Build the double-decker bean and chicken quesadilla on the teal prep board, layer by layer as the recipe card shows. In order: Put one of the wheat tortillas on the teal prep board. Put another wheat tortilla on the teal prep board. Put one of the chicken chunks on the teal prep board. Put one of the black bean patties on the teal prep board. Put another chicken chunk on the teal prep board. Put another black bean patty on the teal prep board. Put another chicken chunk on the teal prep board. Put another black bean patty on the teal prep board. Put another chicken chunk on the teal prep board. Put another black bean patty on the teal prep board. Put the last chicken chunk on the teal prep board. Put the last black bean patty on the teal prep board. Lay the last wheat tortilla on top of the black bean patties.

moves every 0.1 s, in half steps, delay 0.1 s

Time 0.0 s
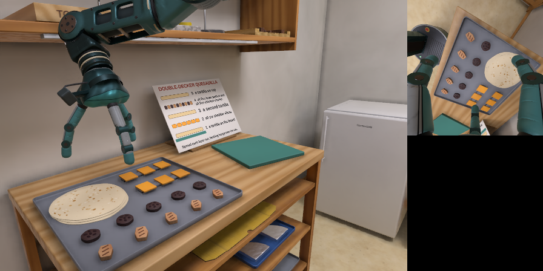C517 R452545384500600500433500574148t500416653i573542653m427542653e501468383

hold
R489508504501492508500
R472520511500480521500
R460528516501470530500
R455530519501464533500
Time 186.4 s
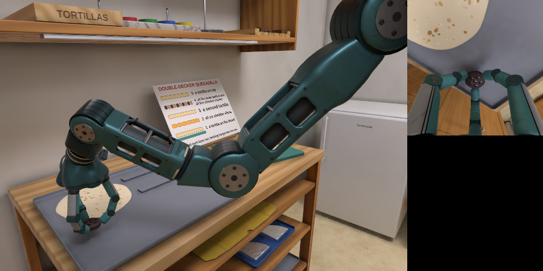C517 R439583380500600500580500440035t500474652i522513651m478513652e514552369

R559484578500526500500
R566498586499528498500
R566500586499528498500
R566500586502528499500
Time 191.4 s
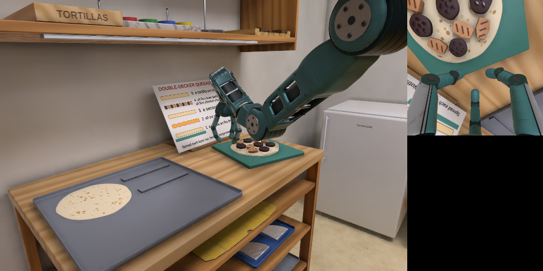C517 R522577496500600501458501409047t500469652i528516653m472516653e543546426

R414500436500464500500
R412502435500464500500
R411500436498462501500
R411500436498462501500
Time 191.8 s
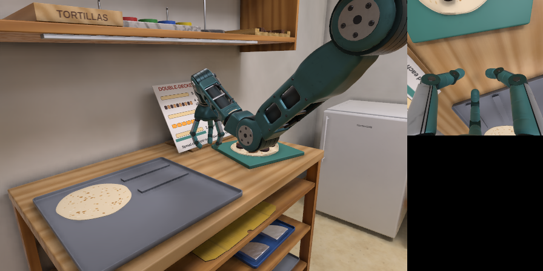C517 R503577482500600501484501401048t500468653i528516653m472516653e536550417

R411500436498464501500
R412500435500464500500
R411500436500464500500
R411500436498464501500
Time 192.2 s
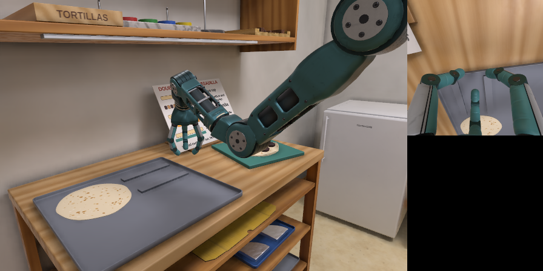C517 R483578468500600501513501401048t500468653i528516653m472516653e528550410

R411500436498464501500
R414500436500464500500
R414498436500466500500
R412498435498466501500
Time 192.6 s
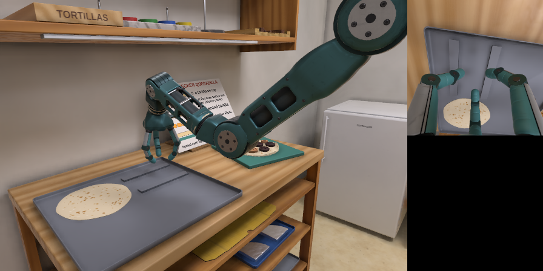C517 R463578454501600500540500408048t500468653i527516653m472516653e520547404

R411500436500466503500
R412500438501468502500
R414502436498468501500
R422506443498468501500
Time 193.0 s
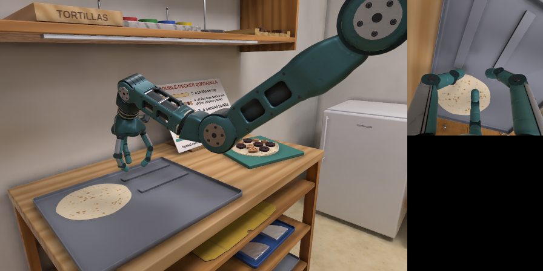C517 R444578440501600500562500421048t500468653i527516653m472516653e511541399

R446520459500478503500
R471530477
R489522493500498503500
hold
